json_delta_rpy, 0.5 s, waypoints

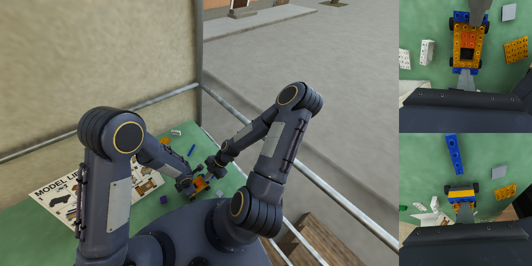R 285 -150 77, -14 56 -82, -97 -25 0, 0. L 266 -40 74, 0 0 -100, -97 -24 0, 0. Base. Camera 42 -27 805, 58 -21 -79, -34 -94 0

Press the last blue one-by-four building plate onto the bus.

{"right": {"position": {"x": -0.2, "y": -0.1, "z": -1.4}, "rotation": {"roll": -0.1, "pitch": 0.1, "yaw": 0.0}}, "left": {"position": {"x": 0.1, "y": -0.4, "z": 1.4}, "rotation": {"roll": 0.1, "pitch": 0.2, "yaw": 0.0}}}
